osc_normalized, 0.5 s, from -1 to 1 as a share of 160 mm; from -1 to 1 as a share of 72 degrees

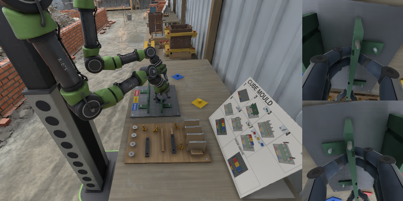R 405 116 911, -3 22 -98, -100 -1 3, 3, tips 0 -12 144, 12 9 146, -12 9 146. L 404 292 911, -3 -21 -98, 100 1 -3, 4, tips 0 13 144, 12 -8 146, -12 -8 146. Base. Camera 390 -656 1500, -5 80 -60, 100 2 -6

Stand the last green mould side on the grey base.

[0.005, 0.001, 0.173, 0.000, 0.001, -0.004, 0.81, 0.000, -0.181, 0.085, 0.000, 0.165, 0.073, 0.000, 0.162, 0.070, 0.000, 0.001, 0.151, 0.000, 0.000, 0.000, 0.81, 0.000, 0.182, 0.085, 0.000, -0.157, 0.070, 0.000, -0.151, 0.064, 0.000, 0.000, 0.000]
